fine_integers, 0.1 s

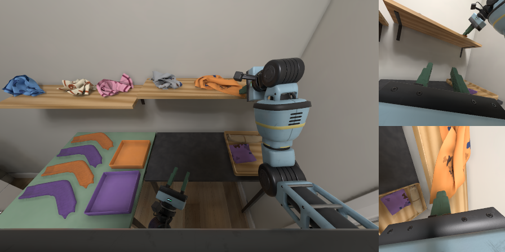R 614 -229 427, 76 8 -64, 64 5 77, 0. L 374 33 178, 86 -35 37, -38 -93 -1, 45. Base. Head 0 42. Camera 109 0 680, 74 0 -67, 0 -100 0
61443,-22856,42667,16408,17881,8522,0,37360,3335,17811,15747,-3232,23283,4481,0,0,0,9,7329

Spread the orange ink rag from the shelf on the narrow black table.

60751,-22959,42628,16469,17940,8465,443,37360,3326,17820,15746,-3234,23285,4481,-3,-17,-2,8,7325
